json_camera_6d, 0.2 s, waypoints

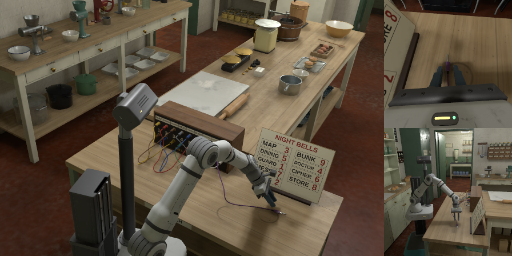R 369 336 1809, 56 79 26, -32 49 -81, 27. Base. Camera 1297, 6 -84 -54
{"arm": {"position": [0.369, 0.336, 1.809], "rotation": [0.766, -0.369, -0.526, -0.318, 0.494, -0.809], "gripper": 0.027}, "base": [0.000, 0.000, 0.000]}

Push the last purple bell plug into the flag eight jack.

{"arm": {"position": [0.369, 0.338, 1.810], "rotation": [0.765, -0.370, -0.527, -0.318, 0.494, -0.809], "gripper": 0.027}, "base": [0.000, 0.000, 0.000]}
